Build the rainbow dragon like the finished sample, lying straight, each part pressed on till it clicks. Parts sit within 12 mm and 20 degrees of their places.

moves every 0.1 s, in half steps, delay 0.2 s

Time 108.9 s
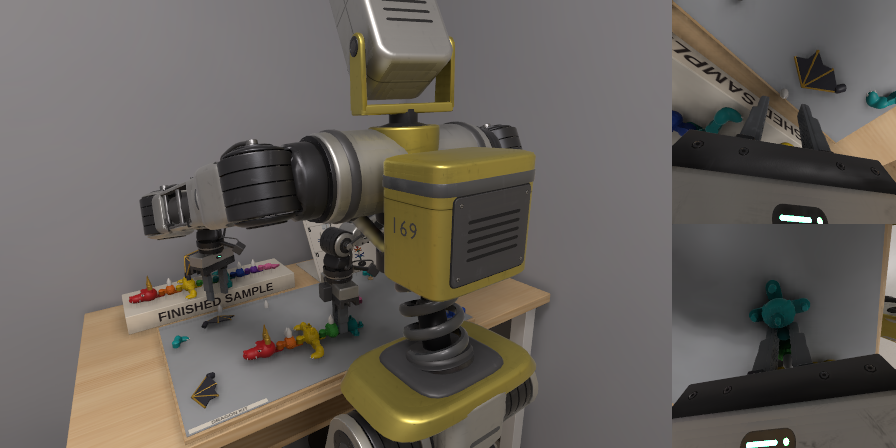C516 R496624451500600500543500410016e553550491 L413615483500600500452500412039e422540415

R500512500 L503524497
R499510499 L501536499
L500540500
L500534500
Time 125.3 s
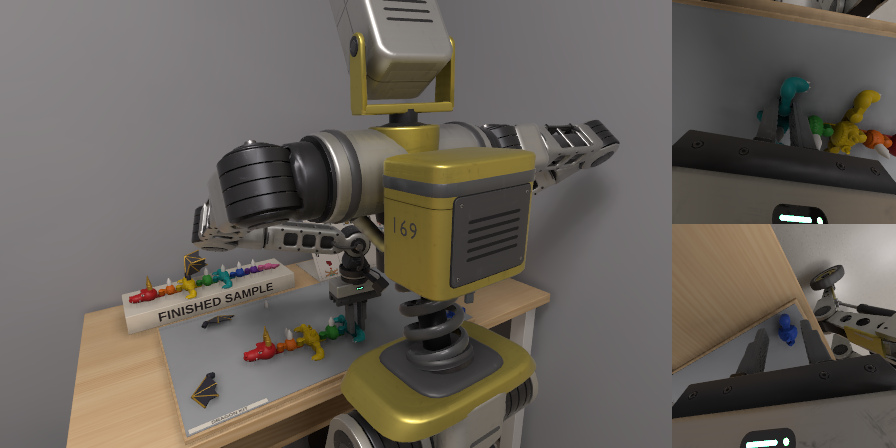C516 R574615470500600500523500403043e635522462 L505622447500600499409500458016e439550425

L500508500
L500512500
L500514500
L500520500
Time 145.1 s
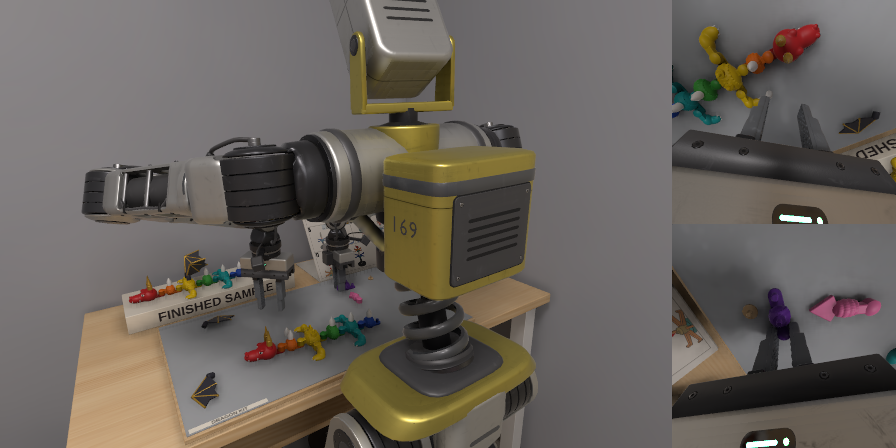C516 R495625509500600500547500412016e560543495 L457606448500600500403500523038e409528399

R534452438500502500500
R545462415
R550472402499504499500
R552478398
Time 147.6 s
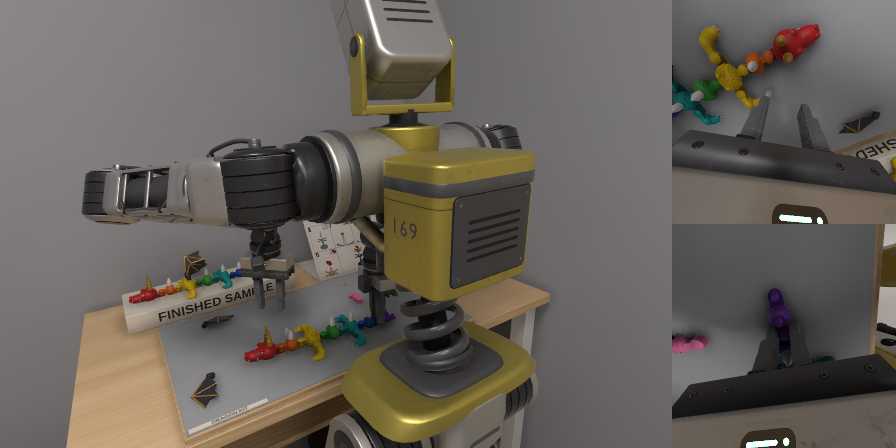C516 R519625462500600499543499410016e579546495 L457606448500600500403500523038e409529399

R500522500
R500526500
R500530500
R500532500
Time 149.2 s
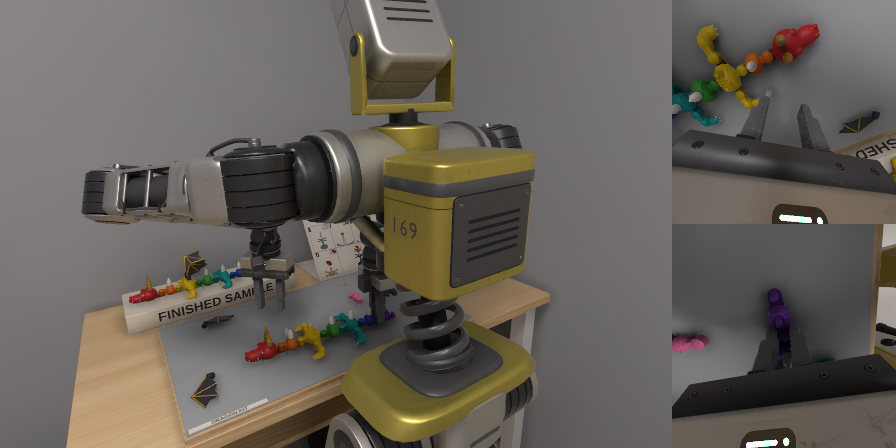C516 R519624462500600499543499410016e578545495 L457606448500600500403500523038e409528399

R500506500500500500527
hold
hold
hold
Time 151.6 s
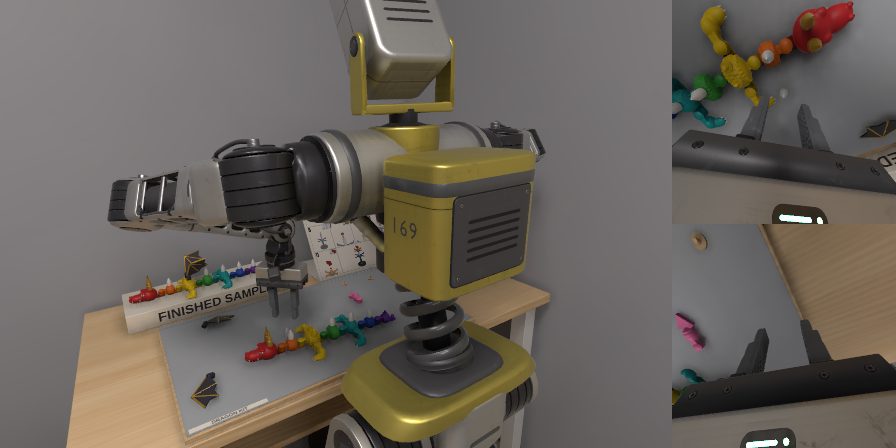C516 R549612508499600500594501533043e610525487 L464614452500600500403500523038e414534406

hold
L500512500500500500487
L500526497
L500538497
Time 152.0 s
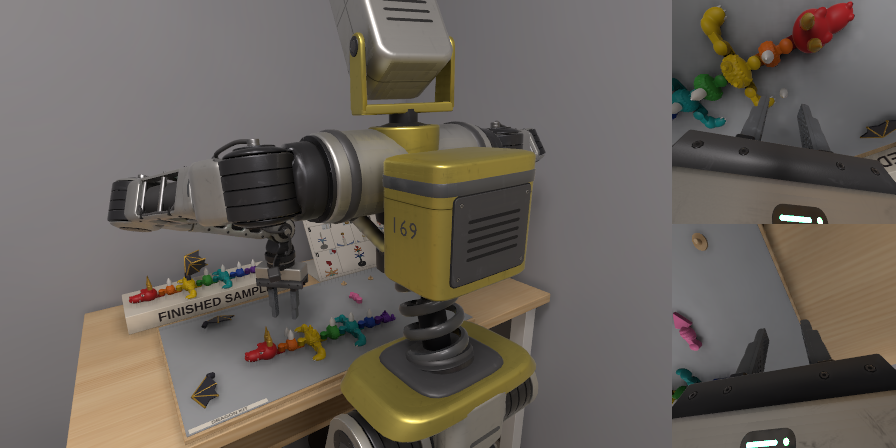C516 R549612508500600500594500534043e610525487 L464614452500600500403500523038e414534406

L500544500
L500536500
L500524500
L500516500
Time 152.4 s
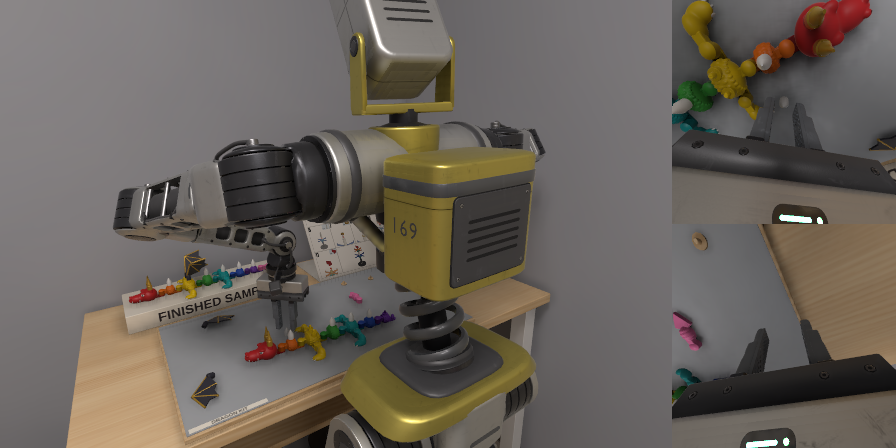C516 R549612508500600500594500534043e610525487 L464623451500600500403500523025e415538407

L500510500501500501475
hold
hold
hold
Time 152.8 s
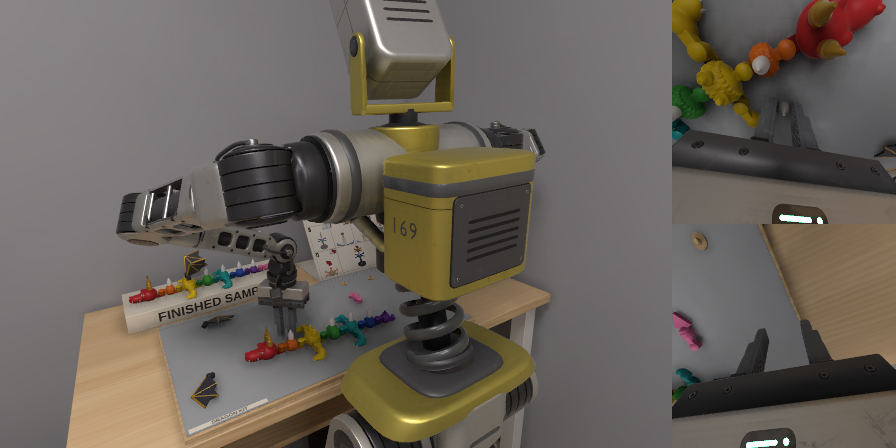C516 R549612508500600500594500534043e610525487 L464626452500600500403500523012e416540407

L500498500
L500486500
L504470502
L527450506
L555438510
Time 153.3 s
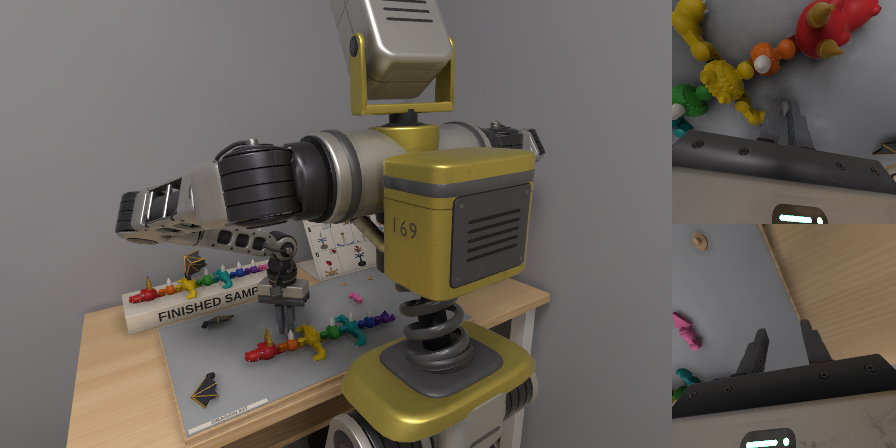C516 R549612508500600500594500534043e610525487 L464624452500600500403499523012e415540407

L580444518
L596460522497500500500
L605476522
L609486524
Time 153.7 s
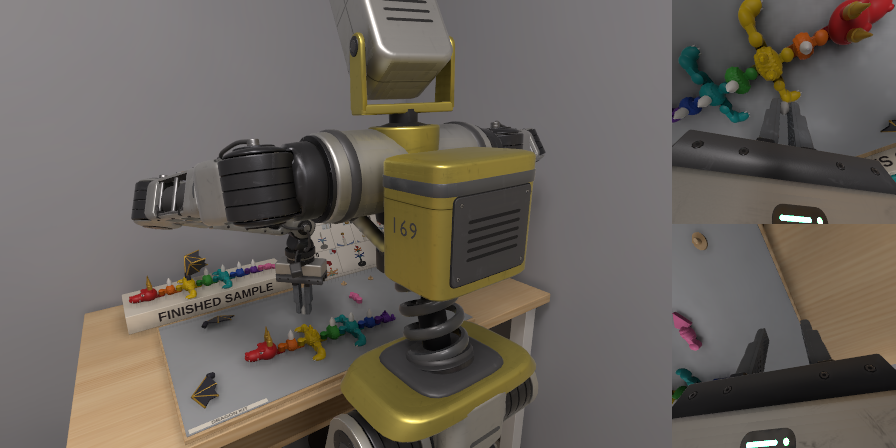C516 R549612508500600500594500534043e610525487 L477612454499600500403499523012e419535414

L611496522501500499500
L611502522
L609504524
L605508522
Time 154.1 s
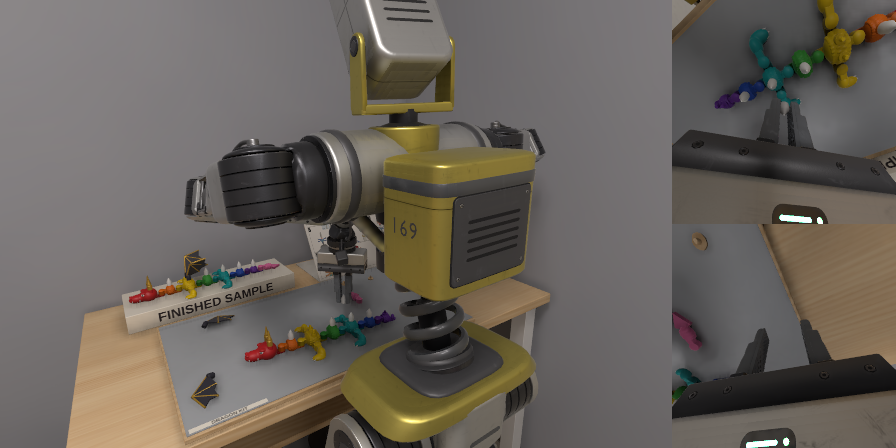C516 R549612508500600500594500534043e610525487 L502609459499600499403500523012e436537428

L582522518
L553534512
L525530507
L507520502
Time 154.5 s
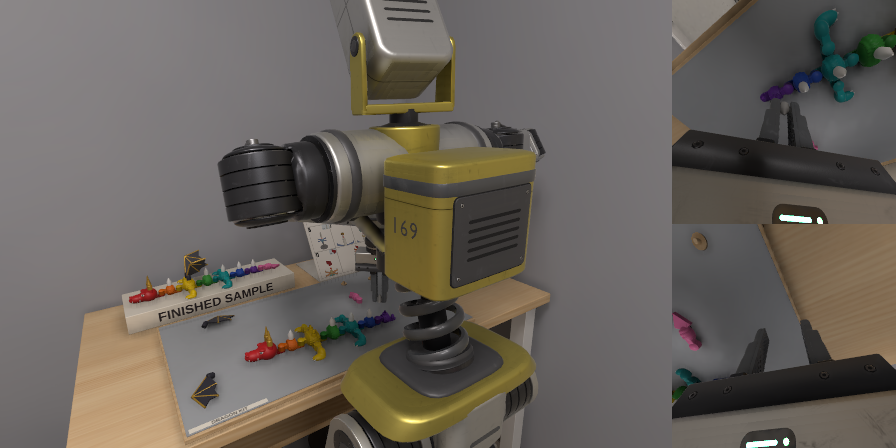C516 R549612508500600500594500534043e610525487 L522613464499600499403500523012e456541436

L500510500
L497504500
hold
hold
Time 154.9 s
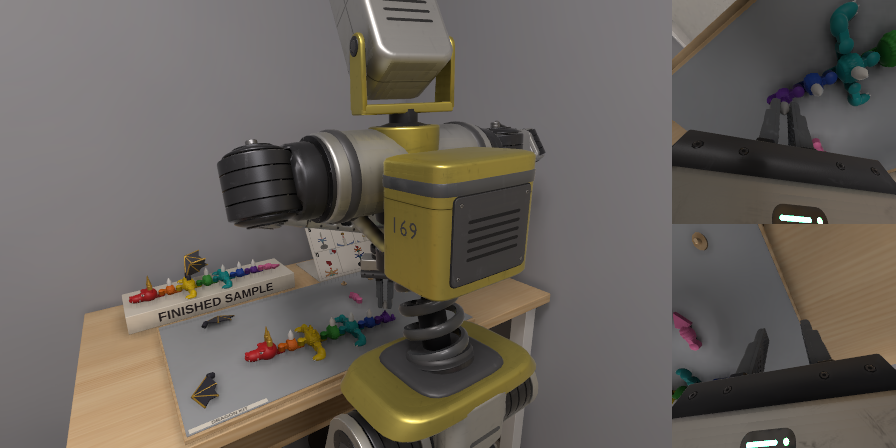C516 R549612508500600500594500534043e610525487 L524617464500600500403500523012e460544436

L500506500
L500514500
L501514499
L500512500
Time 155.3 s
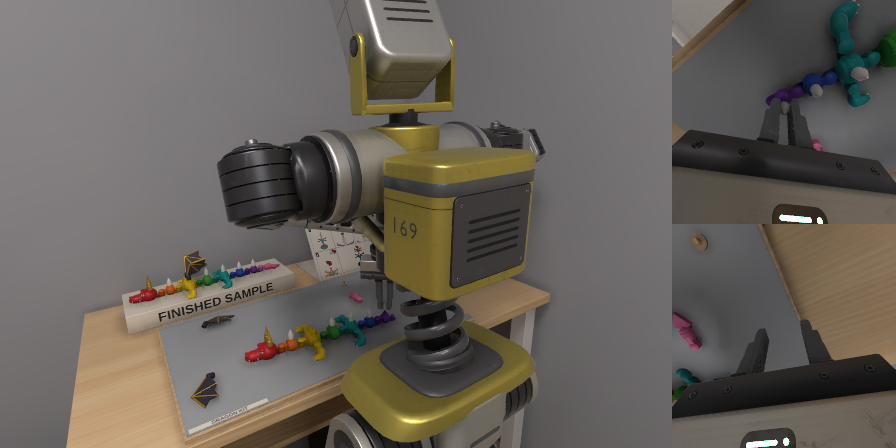C516 R549612508500600500594500534043e610525487 L524618464500600500403500523012e460544436

L500512500
L500512500
L500516500
L499522499
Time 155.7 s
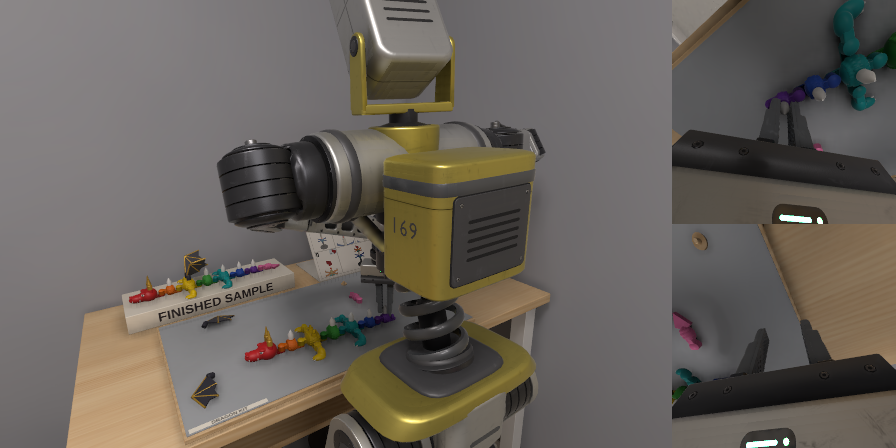C516 R549612508500600500594500534043e610525487 L524620464500600500403500523012e461545436

L499528499
L499530499
L499532499
L499530499
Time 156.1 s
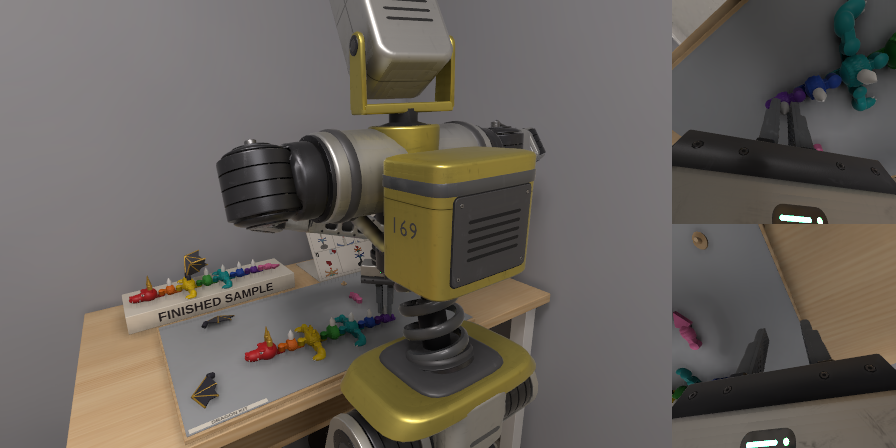C516 R549612508500600500594500534043e610525487 L524620464500600500403500524012e461545435

L499518499
L499506499
L499498499
L499490499
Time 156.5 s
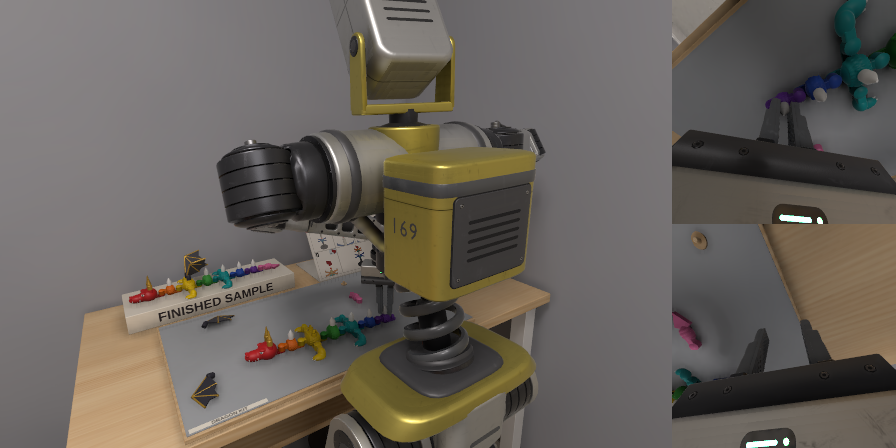C516 R549612508500600500594500534043e610525487 L524620464500600500403500524012e461545436

hold
L500494500
L500498500
hold
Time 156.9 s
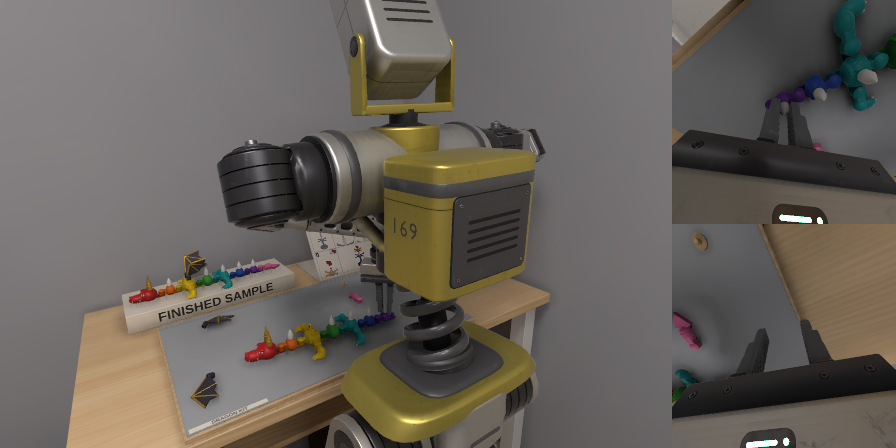C516 R549612508500600500594500534043e610525487 L524619464500600500403500523012e460545436

hold
L500504500
L500508500
L500508500
L500504500501500501519
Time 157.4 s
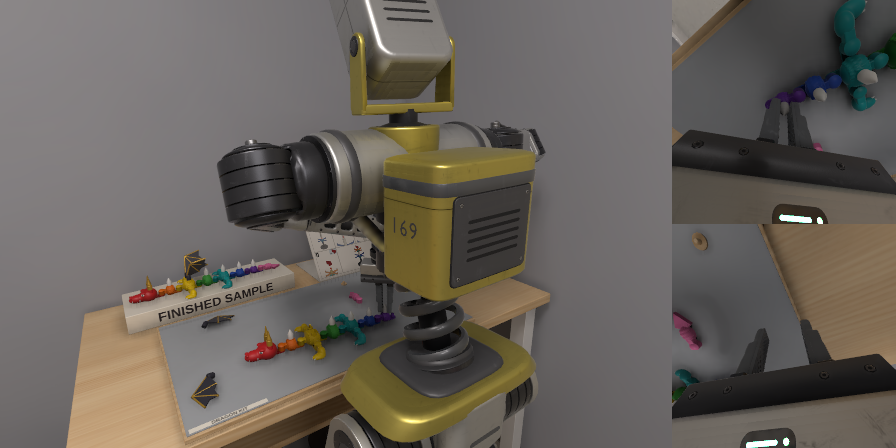C516 R549612508500600500594500534043e610525487 L524620464500600500403500523012e460545436

hold
hold
hold
hold
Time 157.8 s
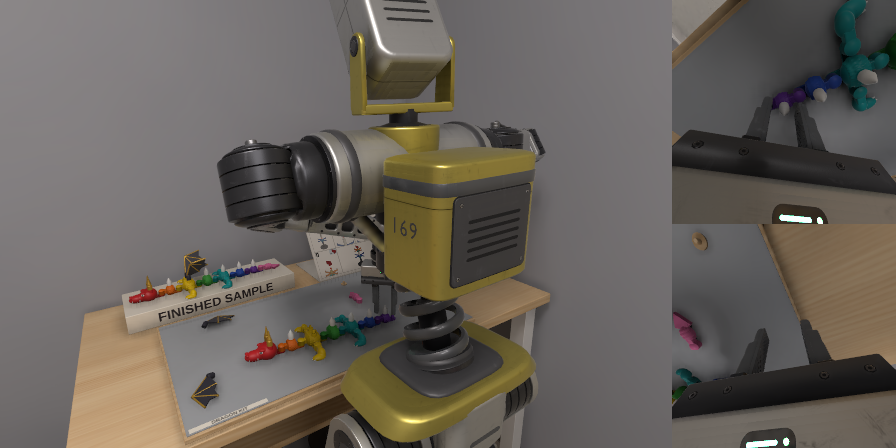C516 R549612508500600500594500534043e610525487 L524620464500600500403499523031e461545436

L499490501
L497476500499498501500
L489460491497490500500
L476450481497476500500
L448462463493450501500
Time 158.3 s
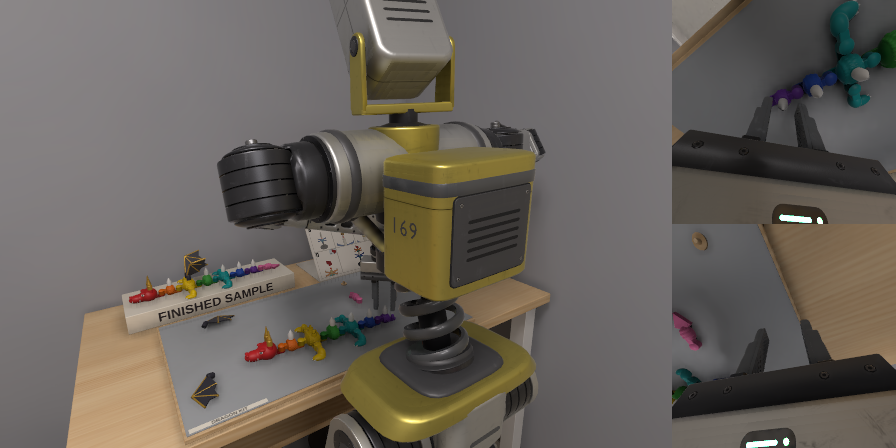C516 R549612508500600500594500534043e610525487 L524617464499600500402499522031e460544436

R497500497 L427482444489428499540e416508468
R479502489 L417492437490418498540
R457504479 L416494435489416496529
R434506468 L417494437488416495500
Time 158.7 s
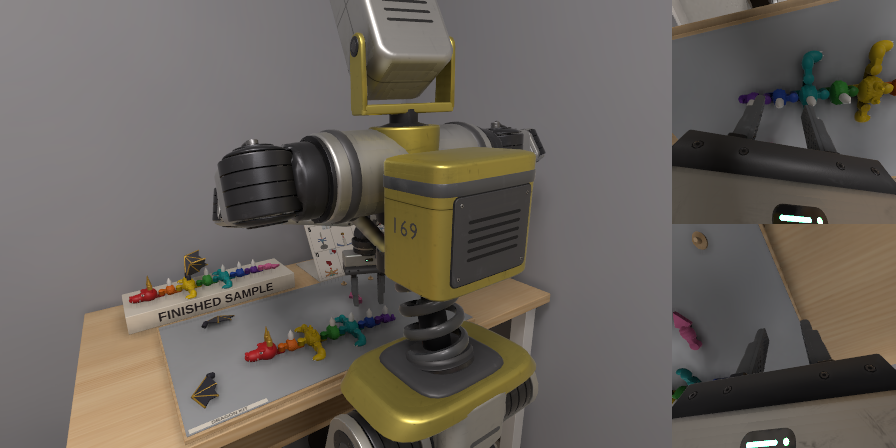C516 R548612507500600500594500534043e610525487 L511610455501600494402500480064e447542432

R416508459e427504535 L419494438489418494500
R408508456e420510533 L419494438492418494500
R408508456e418516527 L419494438493416493500
R411508456e415516522 L419494441495416491500
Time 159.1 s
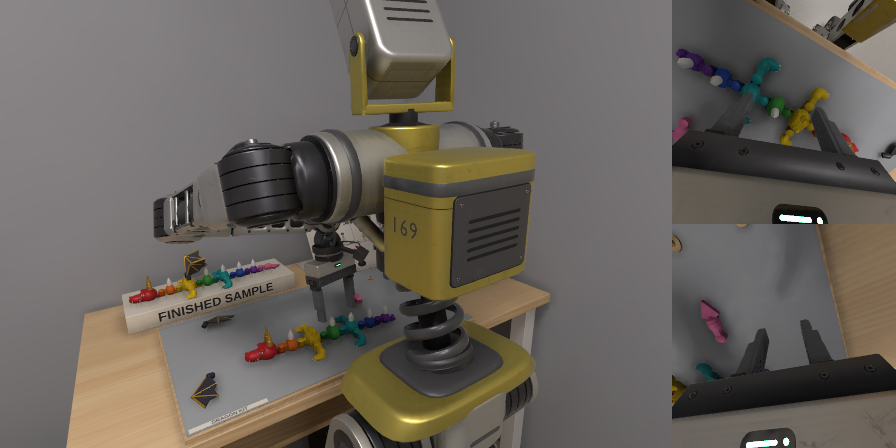C516 R532613500500600500594500534043e599526493 L493608441511599491434500425078e425543417

R416506459e415510516 L417494442496418490500
R434506468e433510509 L418496444498418489500
R455504479 L418498444499416490500
R477502489 L416502444502416490500
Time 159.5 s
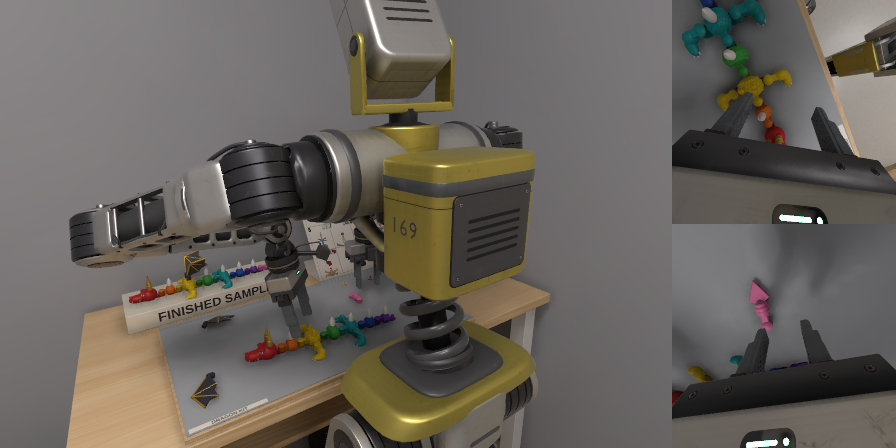C516 R513615490500600500594500534043e580529498 L475606428523597499492500400078e407543389

L414508445504418489500
L414516445505418490500
L411524445506418492500
L410526446507420493500
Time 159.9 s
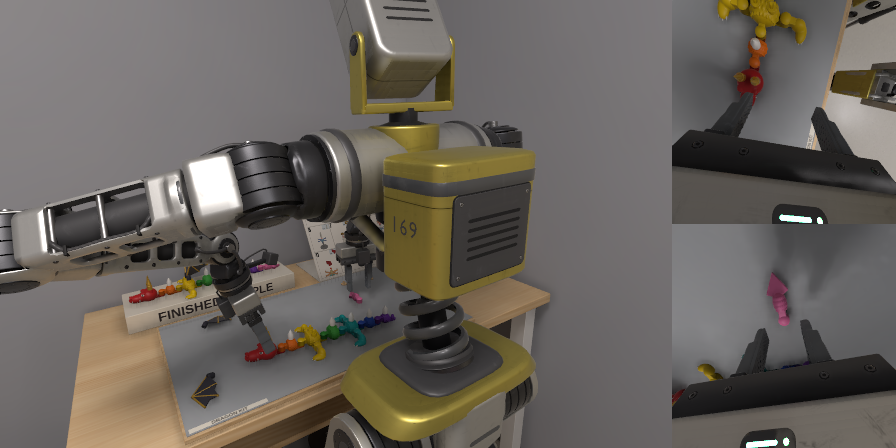C516 R509615488500600500594500534043e574531499 L456607415527595517553500415078e403535352

L412524449507424496500
L432518459507440496500
L454512472506458498500
L477506486503478500500
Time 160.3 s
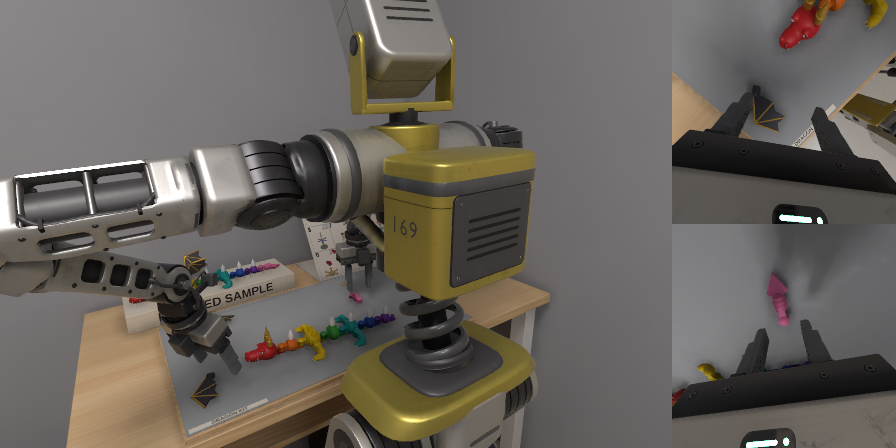C516 R509615488500600500594500534043e574531499 L437613404516592535591500460078e411523329

L492502497
hold
hold
R500512500
R500524500
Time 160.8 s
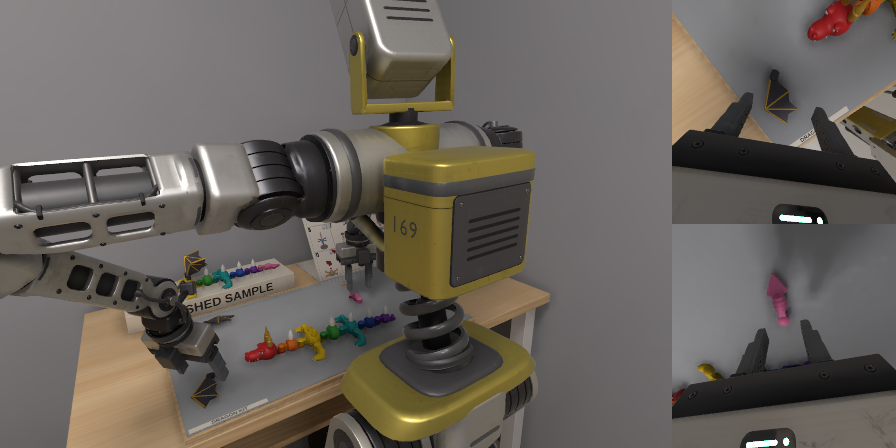C516 R509615488500600500594500534043e574531499 L433614401511591539596500473078e414519324

R500532500
R499536499
R500530500500498500500
R500520500
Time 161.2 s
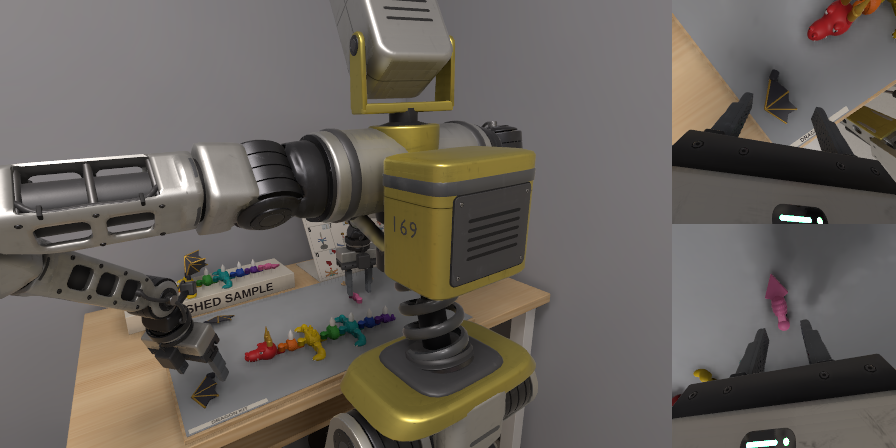C516 R509620488500600500594500534043e573533498 L433614401511591539596500473078e414519324

R499512501
R500508500500500500460
R500504500500500500460
R500500500500500500472
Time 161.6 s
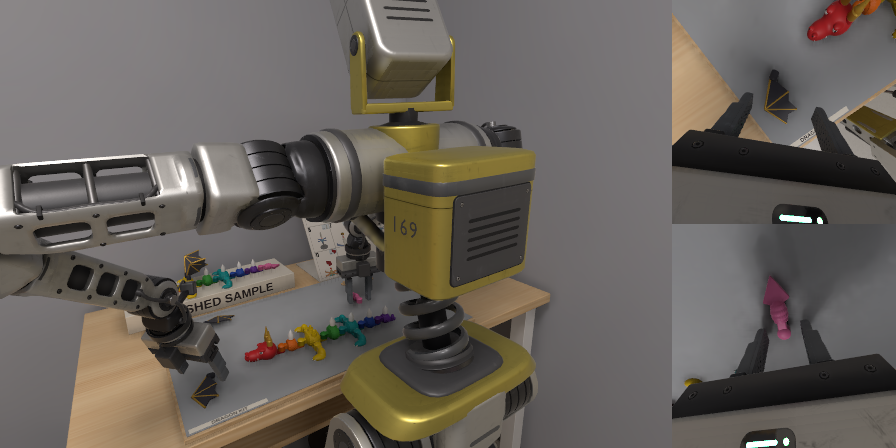C516 R509625489500600500594500535043e572536498 L433614401511591539596500473078e414519324

R500500500
R500498500
R501484499500504500500
R504468496500510500500
R515452481499534501500
